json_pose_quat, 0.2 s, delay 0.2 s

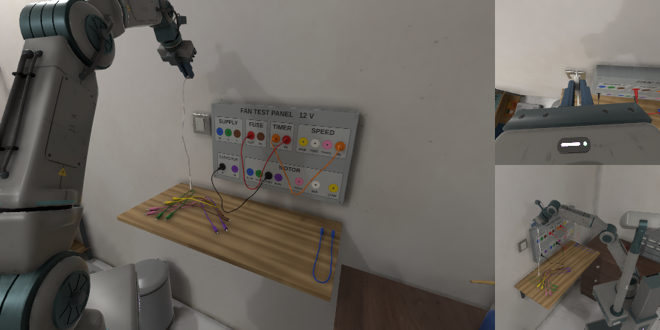R 417 588 514, 47 54 -70, 74 -67 -2, 10. Base. Camera 212 -313 487, 42 84 -34, 90 -44 2
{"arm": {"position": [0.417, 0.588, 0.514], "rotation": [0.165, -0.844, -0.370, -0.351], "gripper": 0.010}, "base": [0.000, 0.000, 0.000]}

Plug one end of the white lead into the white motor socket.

{"arm": {"position": [0.467, 0.472, 0.507], "rotation": [0.137, -0.872, -0.350, -0.314], "gripper": 0.000}}
